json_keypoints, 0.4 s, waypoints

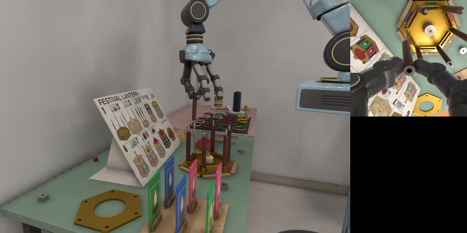R 502 293 261, -4 1 -100, -94 33 4, 10, tips 0 -18 175, 30 95 177, 0 16 178, -30 94 177. Camera 88 1027 357, 55 -81 -21, -82 -57 0
{"arm": {"points": [506.0, 292.0, 381.4, 515.8, 288.4, 260.9, 487.5, 298.3, 262.0], "thumb": [0.0, -17.7, 175.2], "index": [30.3, 94.6, 176.6], "middle": [0.0, 15.6, 177.5], "ring": [-30.3, 94.2, 176.5]}}

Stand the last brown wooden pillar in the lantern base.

{"arm": {"points": [508.0, 294.0, 371.7, 509.4, 292.6, 251.3, 490.6, 299.2, 252.6], "thumb": [0.0, -7.1, 171.3], "index": [30.3, 94.2, 176.7], "middle": [0.0, -1.1, 170.4], "ring": [-30.3, 94.8, 176.2]}}
